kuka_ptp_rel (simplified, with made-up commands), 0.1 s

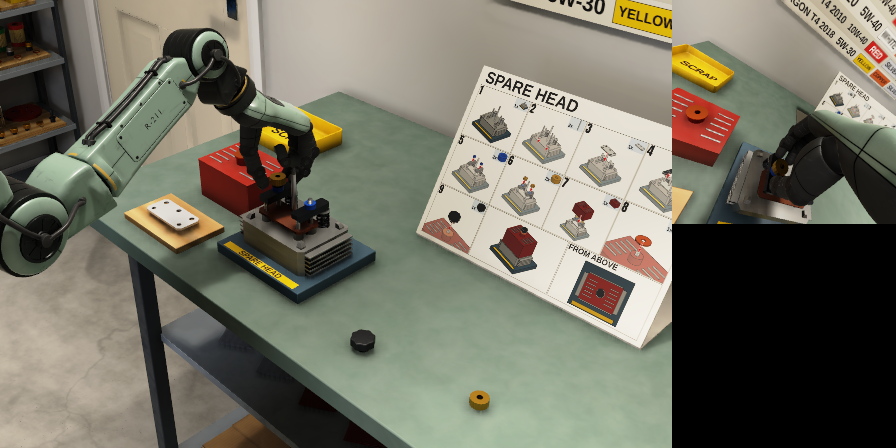R joints -20 28 86 -15 -80 24, 722 202 141, 0 1 -100, 99 -10 0, 29, tips 20 32 148, 31 81 150, 8 80 150, -13 49 79. Torso joints 752. Base. Camera 111 -810 785, 49 69 -53, 81 -58 0

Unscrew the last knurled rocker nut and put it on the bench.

PTP_REL {A1 -1.29, A2 1.31, A3 -2.20, A4 -3.88, A5 -2.65, A6 8.20}
GRIP(27.1)
SET_thumb({thumb_x -0.5, thumb_y 1.7, thumb_z 0.0})
SET_index({index_x 0.0, index_y -1.1, index_z 0.0})
SET_middle({middle_x 0.0, middle_y -2.1, middle_z 0.0})
